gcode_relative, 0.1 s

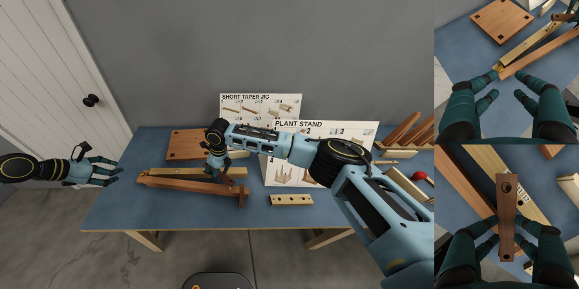R 488 -4 96, 0 -1 -100, 76 -66 1, 22, tips 19 -19 130, 19 19 131, -19 19 131, -19 -19 131. L 441 369 174, 50 -41 -76, -64 -77 0, 25, tips 18 21 131, 19 -21 131, -19 -21 131, -19 21 131. Base. Head 0 45. Camera 135 2 616, 70 0 -71, 0 -100 0

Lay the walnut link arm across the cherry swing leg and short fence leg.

T1 G91 G1 X0.3 Y0.0 Z-2.3 A0.0 B0.0 C0.0 S7.0
T2 G91 G1 X0.0 Y0.0 Z0.0 A0.0 B0.0 C0.0 S25.7
